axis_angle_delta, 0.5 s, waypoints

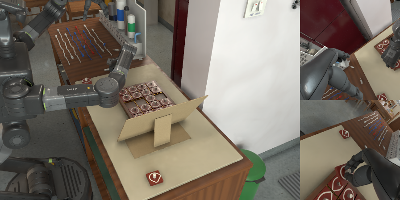R 512 37 113, 3 -6 -100, -31 95 -7, 4, tips 15 37 124, 24 57 126, 6 56 125, -10 41 56, -22 42 51. L 468 187 413, 0 0 -100, -100 0 0, 96, tips 15 12 123, 21 -106 124, 4 -106 125, -13 -107 122, -28 -104 102. Base. Camera 163 -1155 926, 33 72 -61, 91 -41 1

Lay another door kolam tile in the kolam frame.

right position: 2.0 -12.2 -1.6; rotation: -0.14 -0.05 0.99 16.3; gripper: 0.0; thumb: 0.2 1.4 -0.5; index: -0.2 -0.9 -0.3; middle: 0.0 -0.6 -0.3; ring: 0.0 0.1 -0.1; little: 0.0 0.0 0.0
left position: 0.0 -0.1 0.0
base: 0.0 0.0 0.0
